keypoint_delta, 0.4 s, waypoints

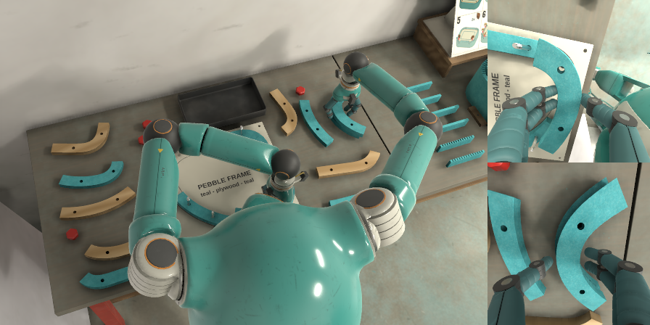R 370 1288 970, 0 100 0, 95 0 32, 47, tips 0 -33 146, 12 32 147, -12 32 147. L 140 1224 586, 1 100 -1, 46 -1 -89, 30, tips 0 24 145, 12 -23 147, -12 -24 146. Base. Camera 1325, 3 86 51, 100 -4 0

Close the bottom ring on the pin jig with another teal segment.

R500500500515500505485500495t500508500i500491500m500491500 L500515500493500514507499487t500487496i500510497m500511497
